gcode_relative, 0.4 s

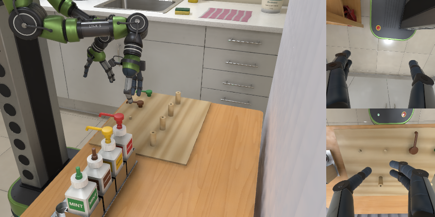R 457 -118 885, 0 0 -100, -8 100 0, 40, tips 0 -29 145, 12 28 146, -12 28 146. L 122 222 760, 0 0 -100, -100 0 0, 126, tips 0 75 145, 12 -74 147, -12 -74 147. Base. Camera 856 -996 1394, -27 82 -50, 95 32 1

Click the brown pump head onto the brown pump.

T1 G91 G1 X-15.4 Y76.5 Z-35.8 A-0.4 B0.0 C0.0 S39.9
T2 G91 G1 X-0.1 Y0.3 Z-0.1
